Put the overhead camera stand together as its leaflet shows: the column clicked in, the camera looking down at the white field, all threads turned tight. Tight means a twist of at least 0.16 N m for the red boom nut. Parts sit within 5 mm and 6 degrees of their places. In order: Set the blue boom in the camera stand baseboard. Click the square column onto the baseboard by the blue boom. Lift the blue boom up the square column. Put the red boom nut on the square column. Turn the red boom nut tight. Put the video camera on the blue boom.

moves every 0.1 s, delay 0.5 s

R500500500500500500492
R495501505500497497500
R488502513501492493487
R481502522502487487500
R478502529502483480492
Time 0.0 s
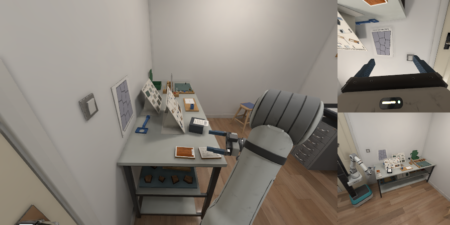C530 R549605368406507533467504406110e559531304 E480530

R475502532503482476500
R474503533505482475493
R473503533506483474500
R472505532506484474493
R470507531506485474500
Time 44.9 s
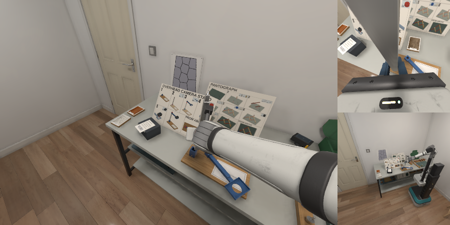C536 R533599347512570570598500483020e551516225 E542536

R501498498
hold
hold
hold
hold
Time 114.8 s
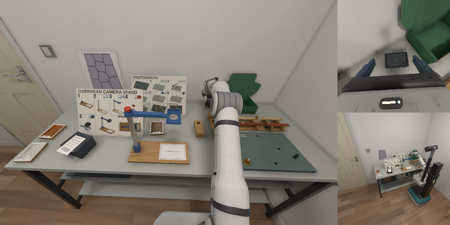C538 R586633467532576556587500451107e552564345 E502538

R504519506500500500494
R503514505
R502508503
hold
R501501500
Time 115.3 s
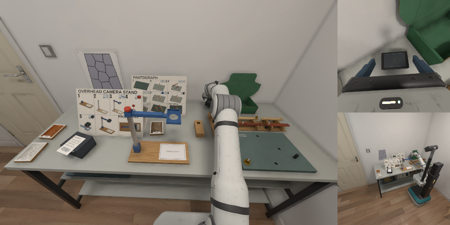C538 R588642468532577556587500451106e554570348 E502538

hold
R500500500
R500499500500500500460
R500499500500500500460
R500500500500500500460
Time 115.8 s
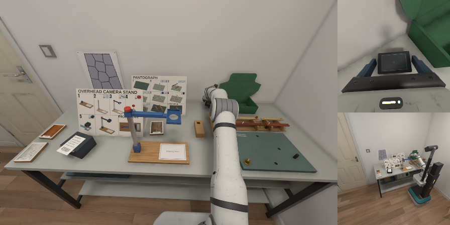C538 R590647470532577556587500451101e555574350 E502538

R500500499500500500460
R500500499500500500460
R500500500500500500490
R500500500500500500490
R500500500500500500490
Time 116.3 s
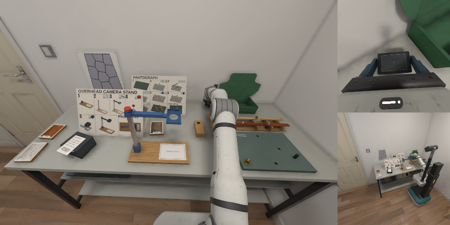C538 R590647470532577556587500450088e555574350 E502538

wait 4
R500489500
R499478499
R498471498
R495471497500499500500
R484473491500494500500
R471471483500489500500
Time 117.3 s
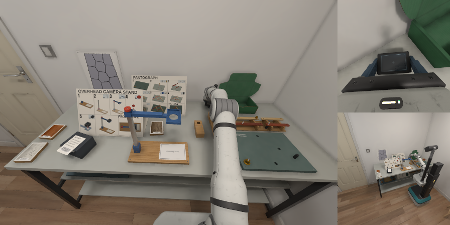C538 R590647470532577556587500450085e555574350 E502538

R461467474500484500500
R457465470500480500500
R458464466500478500500
R459463464500476500500
R461463462499475500500
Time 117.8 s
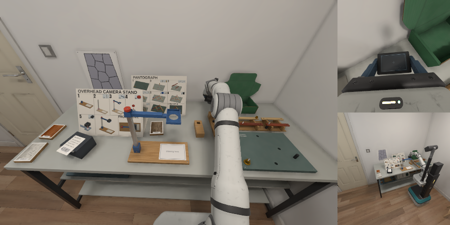C538 R583632466527577558591500458085e552561343 E502538

R462463460499474500500
R464463458500472501500
R466463456500471501500
R468463454500471500500
R469464452500471500500
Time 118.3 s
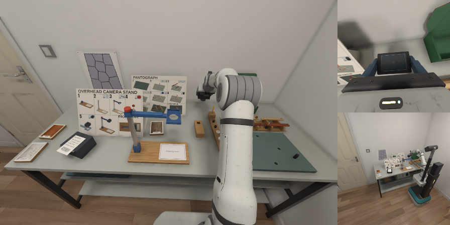C538 R561612448502576564600499498085e547538322 E502538

R471465449500471500500
R473466448499471500500
R473468446499471500500
R475471445499472500500
R475473443500473501500
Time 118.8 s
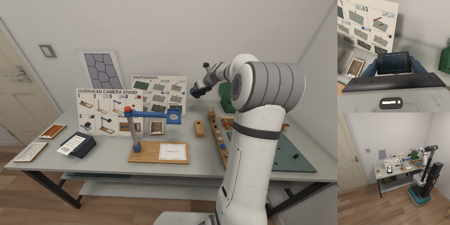C538 R543593424469576557587499548085e546524301 E502538

R475476442500473501500
R473480441499474500500
R471485442499476500500
R468491445499479500500
R467497450499481500500
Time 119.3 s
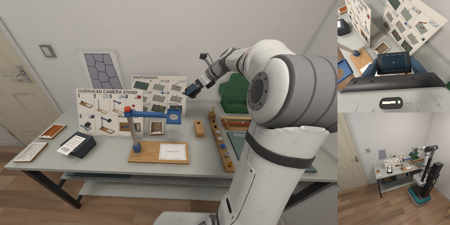C538 R528576395445576534552499585085e543518283 E502538

R471502462499485500500
R478505475500490500500
R486506486500495501500
R492504493499498501500
R496502498
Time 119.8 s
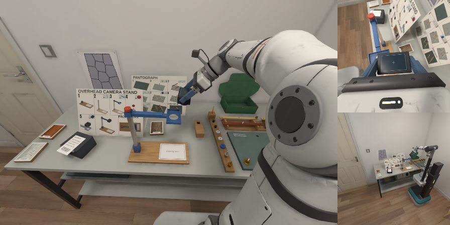C538 R514569368437577511516499599085e540516270 E502538

R498501499
hold
R500500500
hold
hold
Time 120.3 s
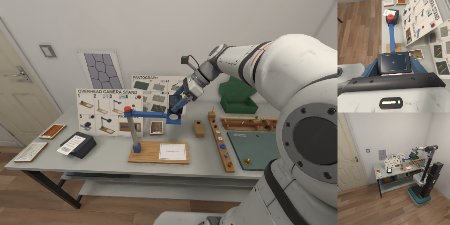C538 R504572358435576502503500600085e539515263 E502538

hold
R500505499500500501500
R499510498500500503500
R499510498
R500507499
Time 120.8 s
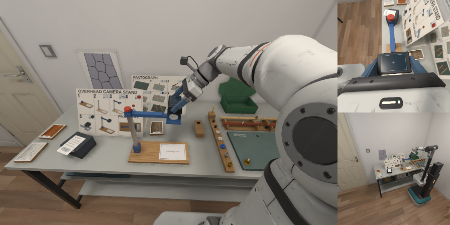C538 R504572358435576502503500600085e539515263 E502538

R500504500
R500503500
hold
hold
R500499500
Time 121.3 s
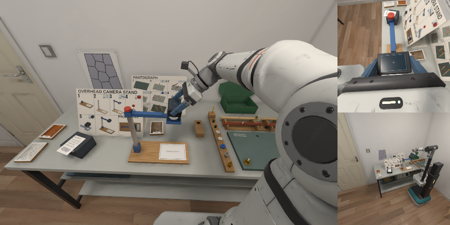C538 R504577357433574502503500600085e539515264 E502538

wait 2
R500500500500501500500
R500500500500501499500
R499501499
R499503500
R500505500
R501505500
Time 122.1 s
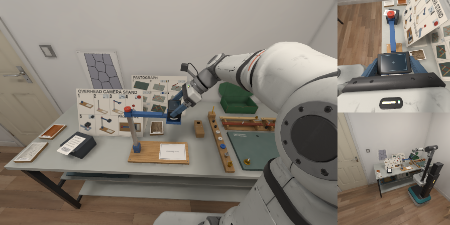C538 R504577357433574502503500600085e539515264 E502538

R500505500
R500505500
R500505500
R500504500
R500505500
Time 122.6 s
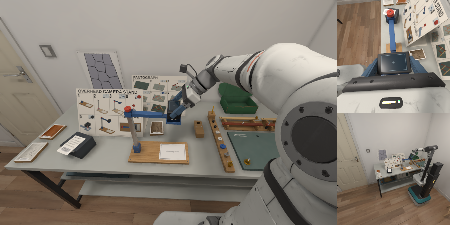C538 R503579357434575503504500600085e539515264 E502538

R500505500
R500505500
R500505500
hold
R500499500
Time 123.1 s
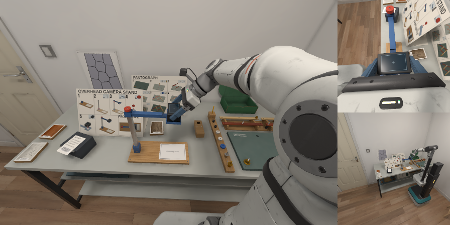C538 R503582357434575503504500600085e539515265 E502538

hold
hold
hold
hold
hold
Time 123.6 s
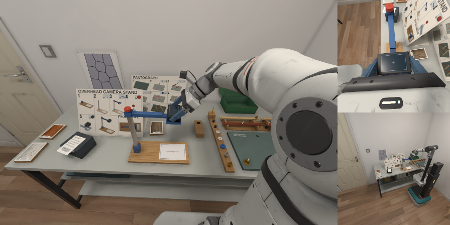C538 R503584357433574502504501600085e539516265 E502538

R500500500501500500520
hold
hold
hold
hold
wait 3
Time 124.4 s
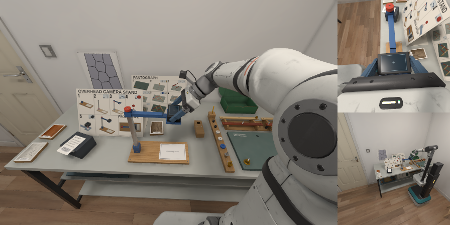C538 R503584357434575503504499600096e539515265 E502538

R506493499
R512485499
R517477499
R520472499
R522469499
R521468498
R519468499
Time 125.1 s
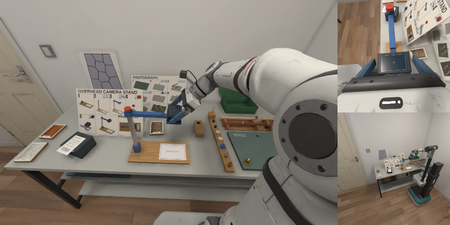C538 R505582357434575503504499600105e539515264 E502538

R517469499
R514475499
R509482499
R504490500
hold
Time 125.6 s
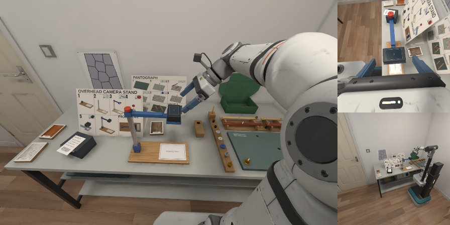C538 R516566356434575503504499600105e539515262 E502538

hold
R500500500
hold
hold
hold
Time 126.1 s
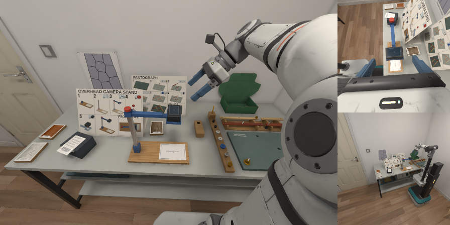C538 R521556356434575503504499600105e540515263 E502538

hold
hold
hold
hold
hold
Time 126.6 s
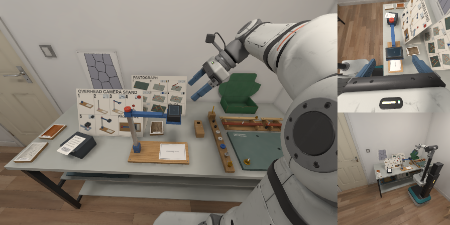C538 R521556356434575503504499600105e540515263 E502538

hold
hold
hold
hold
hold
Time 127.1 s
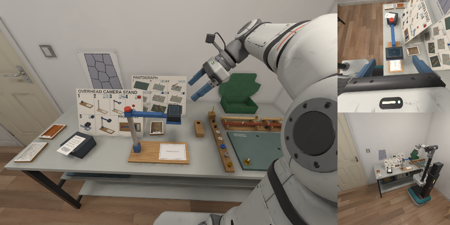C538 R521556356434575503504499600105e540515263 E502538

done
